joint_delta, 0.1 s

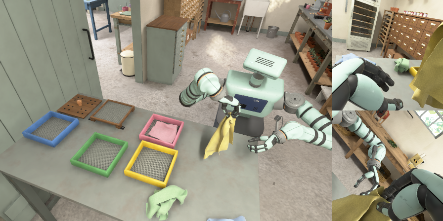R joints 107 47 -20 67 164 -139 17, 551 -126 339, -1 18 -98, -13 98 18, 0, tips 14 33 103, 17 45 105, 3 46 104. L joints 79 65 -45 129 69 -52 125, 516 6 177, -5 -88 -47, -100 6 0, 25, tips 13 -21 105, 18 -58 106, 3 -58 105. Torso joints 112. Base. Camera 1230 -201 858, -74 -22 -63, -32 94 4

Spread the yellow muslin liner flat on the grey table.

R500500500500500500500499t501508497i500493498m500497499 L533494474436610572334499t500499500i500500500m500500500 B500500500
